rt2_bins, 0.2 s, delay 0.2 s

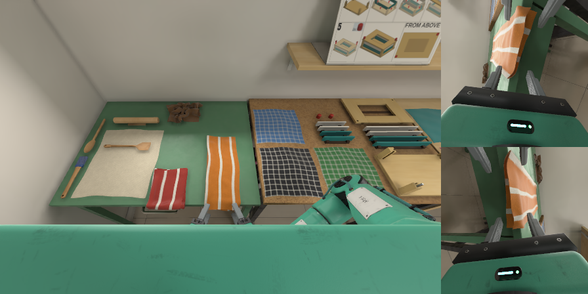R 306 -59 780, 89 31 -33, 35 0 94, 56. L 303 55 783, 89 -31 -34, -35 0 -94, 56. Base. Head 0 55. Camera 124 0 1506, 57 0 -82, 0 -100 0

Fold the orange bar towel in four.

0 132 129 128 128 128 128 126 132 128 128 128 128 128 126 128 128 128 128 128
